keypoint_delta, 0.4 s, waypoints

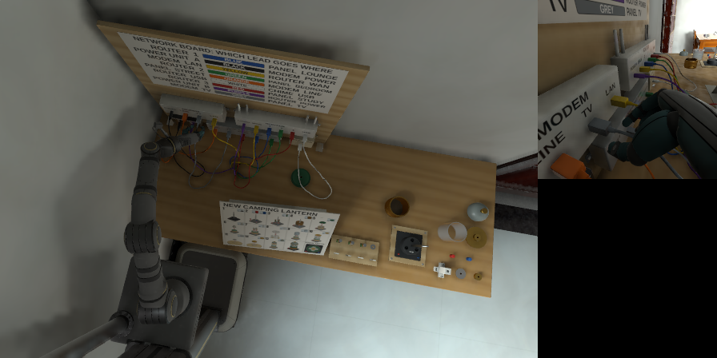R -264 1156 426, 11 65 75, 99 0 -14, 15, tips 13 21 104, 13 61 105, 5 37 61. Base. Camera 1356, 1 98 19, 100 -1 0

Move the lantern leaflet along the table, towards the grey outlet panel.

R487466429505500500496500501t500500500i500498500m500500501 B500500500
